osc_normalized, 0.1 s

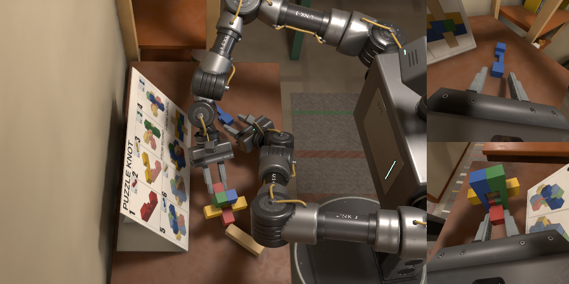R 530 -32 915, -9 74 -67, 98 19 8, 27. L 444 -258 858, 47 -74 -48, -84 -54 0, 46. Base. Camera 657 687 2440, -8 -49 -87, -99 14 1

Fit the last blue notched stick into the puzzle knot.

[0.000, 0.000, 0.000, 0.000, 0.000, 0.000, 1.00, 0.011, -0.018, -0.040, 0.000, 0.000, 0.000, 0.17, 0.000, 0.000, 0.000]
